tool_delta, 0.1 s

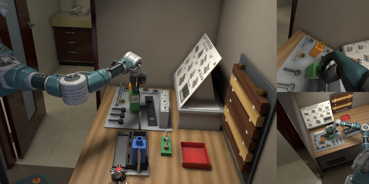R -3 604 1161, 0 100 0, 28 0 96, 17, tips 16 32 124, 24 65 125, 6 63 125, -10 43 56, -22 42 51. Base. Camera 750, 1 47 88, 100 -2 0

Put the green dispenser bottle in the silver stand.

R493476462500501516485t501524491i498487496m500487494r500500500l501499501 B500500500
